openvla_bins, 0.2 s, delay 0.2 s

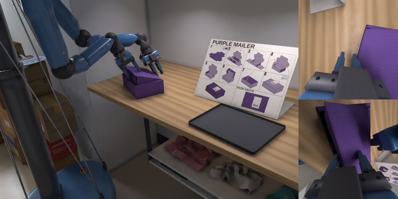R -86 -145 1380, 49 71 51, 80 -60 7, 58. L 57 -151 1438, 48 87 10, -83 49 -27, 25. Base. Camera 559, -9 -90 -43

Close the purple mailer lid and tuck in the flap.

128 128 128 128 128 128 155 128 128 128 128 128 128 67 128 128 128
